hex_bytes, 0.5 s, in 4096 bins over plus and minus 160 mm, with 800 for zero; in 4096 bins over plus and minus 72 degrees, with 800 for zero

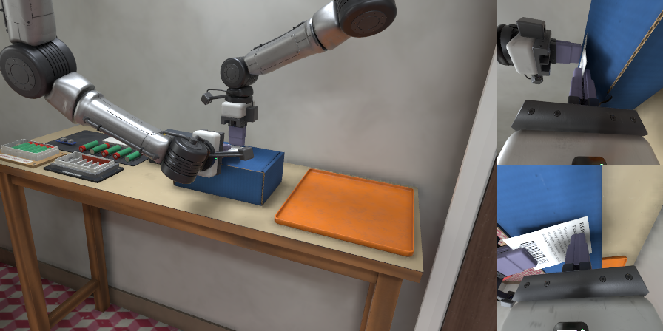R -14 300 920, 0 100 0, 37 0 93, 0. L -48 297 838, 37 17 91, -6 98 -16, 0. Base. Camera 1228, 2 37 93, 100 -5 0

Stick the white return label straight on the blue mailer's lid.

8017FA8C4800800800FF57FE8098047FC7FE80DD8E800800800
